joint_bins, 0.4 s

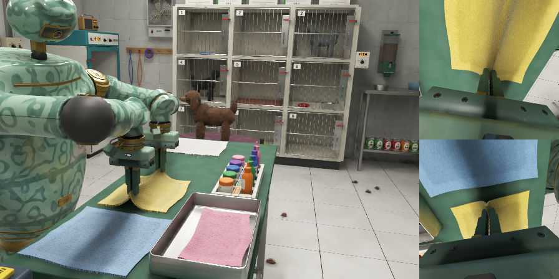R joints 104 7 -98 114 -122 98 -14, 352 32 50, 1 0 -100, -100 -4 -1, 5. L joints 73 62 -66 142 121 -122 31, 347 232 50, 0 -1 -100, -100 -5 0, 5. Torso joints 237. Base. Camera 794 -823 430, -25 94 -24, 96 27 3

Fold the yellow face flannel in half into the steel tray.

144 130 143 129 145 140 121 0 164 129 128 130 171 116 143 0 128 128 128 128
